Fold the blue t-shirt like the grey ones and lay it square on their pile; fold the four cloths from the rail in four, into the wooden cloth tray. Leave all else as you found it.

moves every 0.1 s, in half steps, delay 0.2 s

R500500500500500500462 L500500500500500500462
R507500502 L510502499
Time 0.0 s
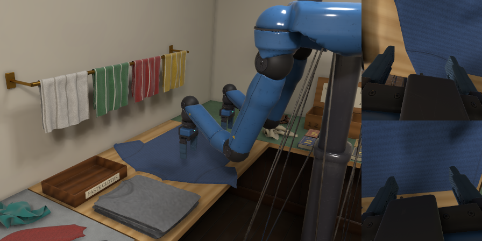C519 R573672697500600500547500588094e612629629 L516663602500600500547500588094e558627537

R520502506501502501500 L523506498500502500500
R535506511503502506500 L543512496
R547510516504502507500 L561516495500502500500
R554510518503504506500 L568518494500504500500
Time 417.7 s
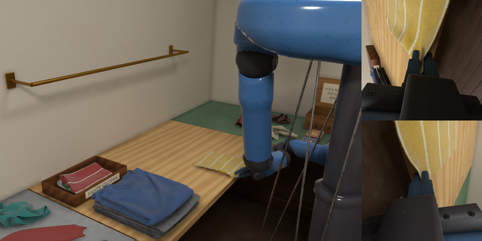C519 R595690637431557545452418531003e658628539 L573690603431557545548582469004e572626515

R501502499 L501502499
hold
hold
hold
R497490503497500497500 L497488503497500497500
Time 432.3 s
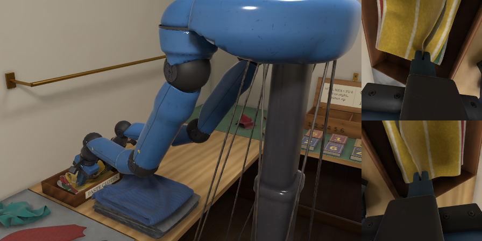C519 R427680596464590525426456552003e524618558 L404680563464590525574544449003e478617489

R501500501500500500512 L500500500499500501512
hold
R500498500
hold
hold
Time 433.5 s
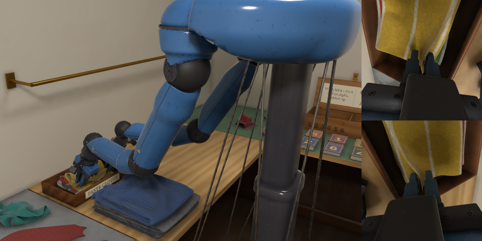C519 R427680596464590525426456552015e524618558 L403680563464590525574544449015e478617489

R519460488 L518460487
R519448488 L520448487
R517444492501498501500 L517444489501500501500
R514444498 L514444492503498503500
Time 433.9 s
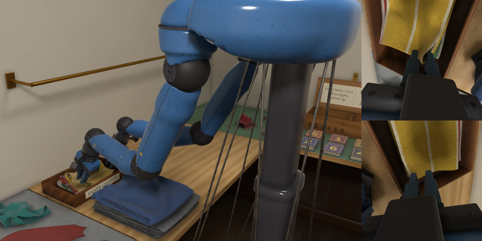C519 R429673594464590525426456552015e527620557 L406674561464590525574544449015e480619487

R513444505501498501500 L513442496503496503500
R511444509503496503500 L511442498
R509454510 L507452499501498501500
R507468507501498501500 L504468499501498501500
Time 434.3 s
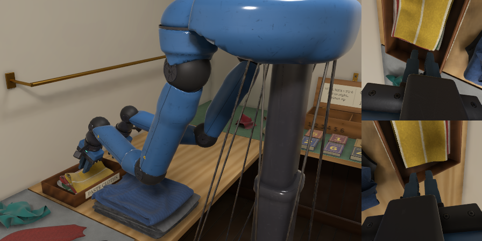C519 R433661594462589525426454550015e530621556 L410661559462589526574546451015e483621484

R504482504 L503484500
L500494500
hold
hold
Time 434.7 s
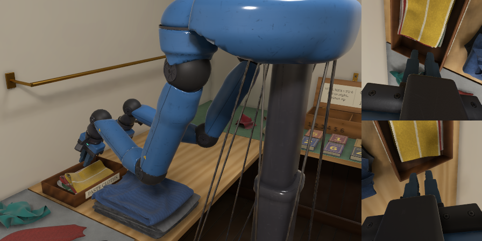C519 R434655595461588526426453548015e531622557 L411655559461588526574547452015e484621484

R490502504 L491502505
R481502509 L483504511
R473506514 L473506514
R467510517 L467512517
R465514518499500499500 L465514518499500499500
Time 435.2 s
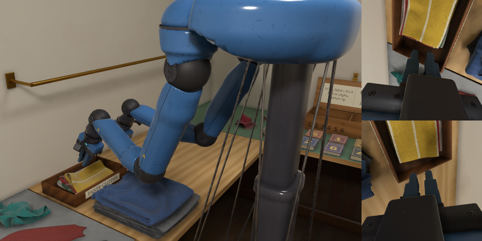C519 R432655596461588526426453548015e529621558 L409655560461588526574547452015e482620485

R465516518 L467516517
R467516517 L468516519
R470516514 L470516517500498500500
R470518514 L471518516
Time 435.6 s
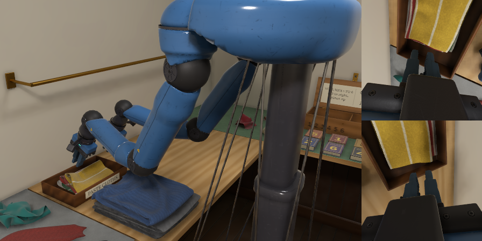C519 R424658600461589525426454548015e522617560 L401658564462589525574546452015e476616490

R471520516499500499500 L474520516
R471520516 L472522517
R471522516 L470522517500500500500
R474526516 L474526516
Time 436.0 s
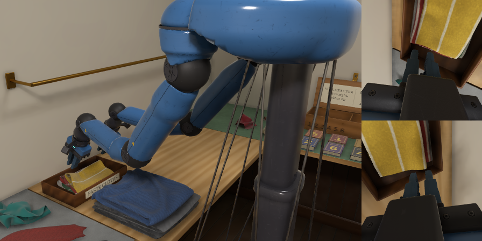C519 R417663604462589525425455549015e515612563 L394663568462589525575546452015e471612495

R480530513 L480530513
R490534509 L490534507
R497536503 L499536501
R500538500 L501538501
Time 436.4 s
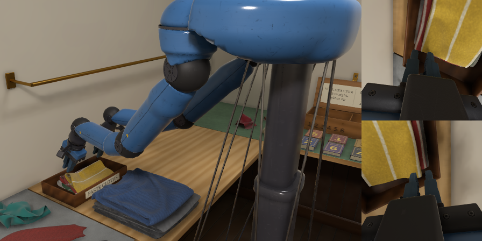C519 R412669607462589524425455549015e509606566 L388669572462589525575545452015e466606500

R501538499 L500538500
R501532499 L501532499
R500522500 L501522499
R501510499
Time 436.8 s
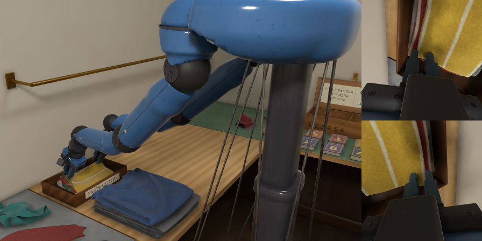C519 R411678608462589525425455549015e506603567 L388678572462589525575546452015e463603502

R501502499 L500502500
hold
hold
R500486500 L500486500
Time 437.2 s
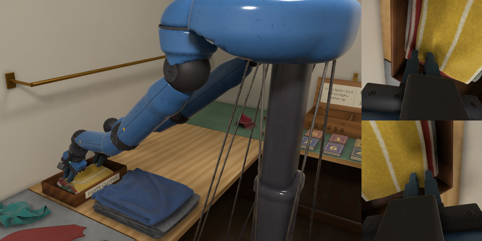C519 R411681608462589525425455549015e505602568 L388681572462589525575546452015e463601503

R500474500 L500472500
R501460499501498501500 L501460499
R504450499 L506450497499502499500
R510444493 L512444495500502500500
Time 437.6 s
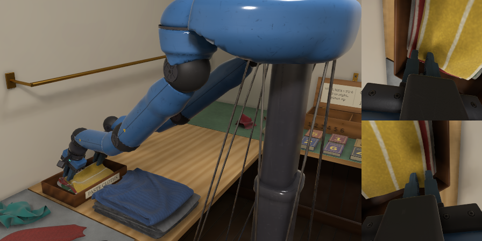C519 R411678608462589525425455549015e506603567 L388678572462589525575546452015e464603502

R516444491501500501500 L516446491501500501500
R520452487 L520452487500500503500
R526458484501500501500 L523456484500500503500
R529462481501500501500 L529462481501500501500
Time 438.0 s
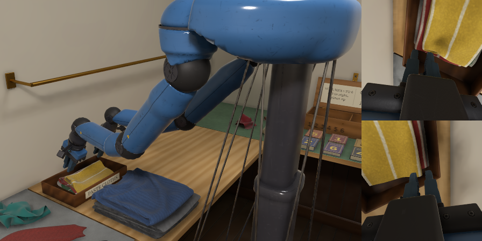C519 R413666606461588525425453548015e511609565 L390666571462589525575546452015e467608498

R531466480501500501500 L533466480501500501500
R536468477501500501500 L536468477501500501500
R539472475501500501500 L539472475501500501500
R544476471501500501500 L542476472501500501500
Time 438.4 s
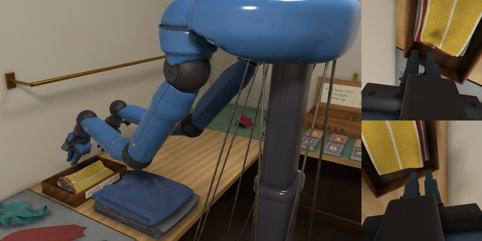C519 R419658602460588526426452547015e519614562 L396657567460588526574548452015e474614493

R546480471501500501500 L544480471
R539486475501500501500 L539486475500500503500
R528492483 L529492481
R514498492 L516496491
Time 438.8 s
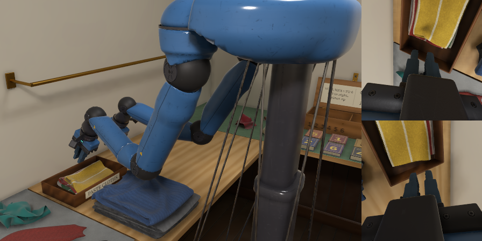C519 R429652596458587527427450546015e528620558 L406652561459587527573549453015e481620486

R503500497
hold
hold
R512488495501500501540 L509488492500500500540
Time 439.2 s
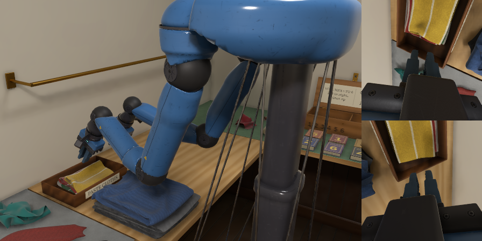C519 R433651594458586527427450546015e531622556 L410650558458587527572550452015e484622483

R526474490501500501540 L521474481501500501540
R539460483501500504540 L532462470503500503540
R549450479501502504540 L540452463503498503540
R556448478503502503540 L544450459503498503540
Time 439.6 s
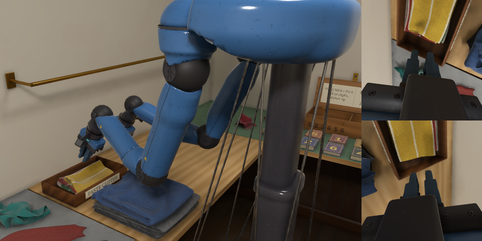C519 R435648593457586528427449546015e533623555 L411648556458586527572550453015e485622482

R557450480503500503540 L541450456503500503540
R557452482501500504528 L539452456503500503538
R559454484501500504500 L539454453501500504500
R560456485503500503500 L539456451501500504500
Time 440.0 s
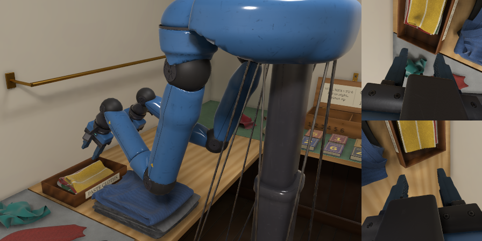C519 R447637588455584529429446546055e541626552 L421637547455585529571553454057e491626476

R561456487503500503500 L537456449503500503500
R564458487 L538458446503500503500
R564460490501500501500 L535460446501500504500
R553468495503502503500 L526468454
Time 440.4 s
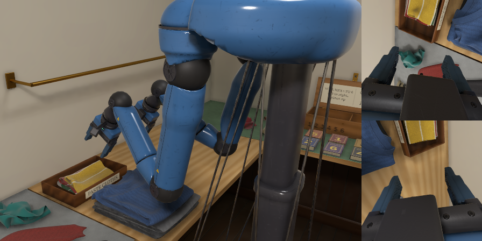C519 R460627585452582531431443545080e550628550 L429627537453583531570556455080e496628469

R538478497 L518478467501498501500
R518490499500500500500 L509490483
R504498502 L502498496
hold
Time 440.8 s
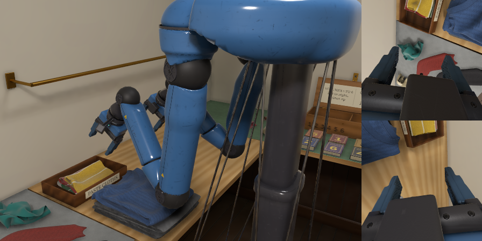C519 R472620583450581532432441544080e556629549 L436620527451581532568559457080e500629464

hold
hold
hold
hold
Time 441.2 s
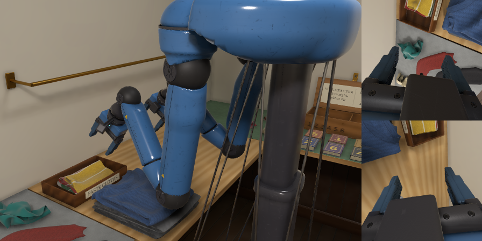C519 R472620583451581532432441544080e556629549 L436620526451581532568559457080e501629464

hold
hold
hold
hold
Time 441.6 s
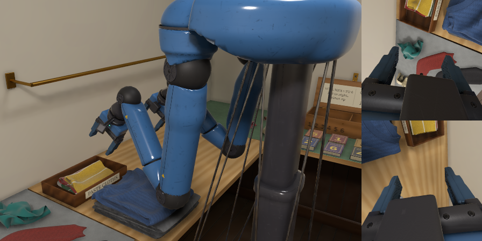C519 R473620583450581532432441544080e556629549 L436620526451581532568559457080e501629464

hold
hold
hold
hold
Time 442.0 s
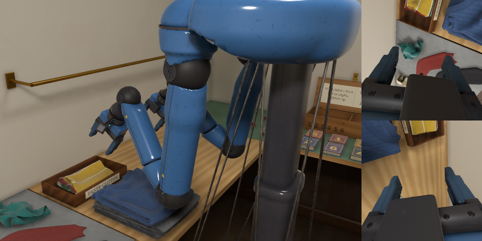C519 R472620583451581532432441544080e556629549 L436620526451581532568559457080e501629464

hold
hold
hold
hold
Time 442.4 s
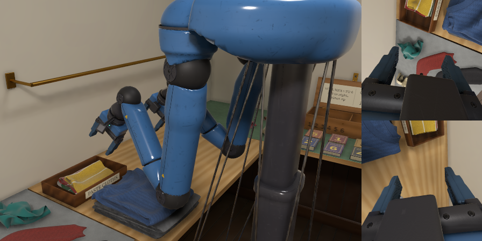C519 R473620583450581532432441544080e556629549 L436620526451581532568559457080e501629464

done
